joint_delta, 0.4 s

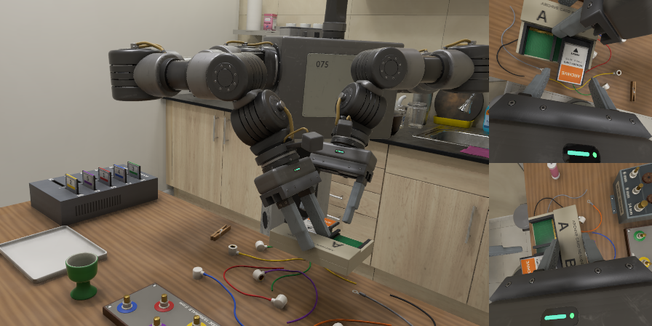R joints 88 51 -84 102 -60 -7 -80, 625 -271 126, 45 36 -82, 62 -79 0, 44. L joints 96 -14 -92 76 -65 -13 -53, 532 -208 129, 32 -39 -87, -78 -62 -1, 75. Torso joints 664. Camera 1181 -541 414, -93 25 -28, 24 97 5

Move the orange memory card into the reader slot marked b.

R500521503522498503503490 L574544555608433538587500
